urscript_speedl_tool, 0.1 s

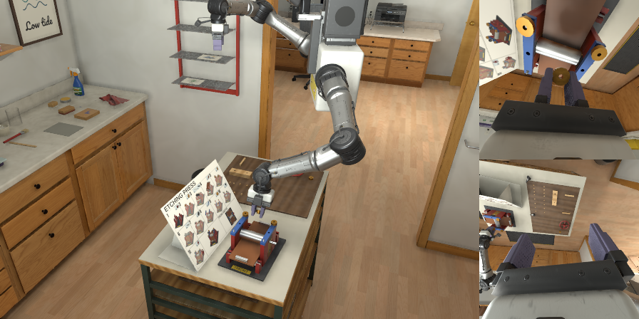R -95 496 1935, 0 100 0, 5 0 100, 94. L 83 988 1279, -11 99 -9, 94 8 -32, 23. Base. Camera 1195, 0 50 86, 100 -1 0

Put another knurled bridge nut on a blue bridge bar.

speedl(in_tool([0.000, 0.000, 0.000, 0.00, 0.00, 0.00]), a=5) # right
rq_move(0) # right
speedl(in_tool([-0.110, 0.053, -0.018, -0.03, 0.75, -0.19]), a=5) # left
rq_move(255) # left
set_base([0.000, 0.000, 0.00])
